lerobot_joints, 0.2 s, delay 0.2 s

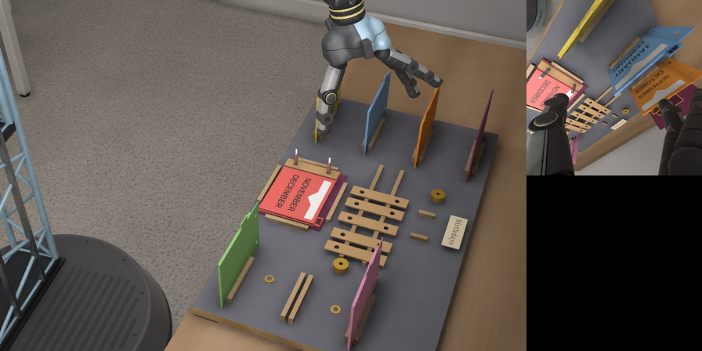R joints -27 65 -12 103 -13 -1 0, 726 163 144, 29 -8 -96, 78 59 19, 152, tips 0 -92 176, 30 125 157, 0 90 178, -30 124 157. Torso joints 852. Camera 867 -978 1002, -21 71 -67, 96 28 -1
{"j1.pos": -26.9, "j2.pos": 65.3, "j3.pos": -11.8, "j4.pos": 102.6, "j5.pos": -12.7, "j6.pos": -1.2, "j7.pos": 0.1, "grip.pos": 100, "thumb_x.pos": 0.0, "thumb_y.pos": -91.8, "thumb_z.pos": 176.1, "index_x.pos": 30.3, "index_y.pos": 124.6, "index_z.pos": 157.0, "middle_x.pos": 0.0, "middle_y.pos": 90.4, "middle_z.pos": 178.1, "ring_x.pos": -30.3, "ring_y.pos": 124.3, "ring_z.pos": 157.1, "t1.pos": 851.6}

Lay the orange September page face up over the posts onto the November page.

{"j1.pos": -32.3, "j2.pos": 65.9, "j3.pos": -16.7, "j4.pos": 101.6, "j5.pos": -18.5, "j6.pos": -6.4, "j7.pos": -6.4, "grip.pos": 100, "thumb_x.pos": 0.0, "thumb_y.pos": -92.4, "thumb_z.pos": 176.1, "index_x.pos": 30.3, "index_y.pos": 124.3, "index_z.pos": 157.2, "middle_x.pos": 0.0, "middle_y.pos": 90.2, "middle_z.pos": 178.2, "ring_x.pos": -30.3, "ring_y.pos": 123.8, "ring_z.pos": 157.4, "t1.pos": 851.5}
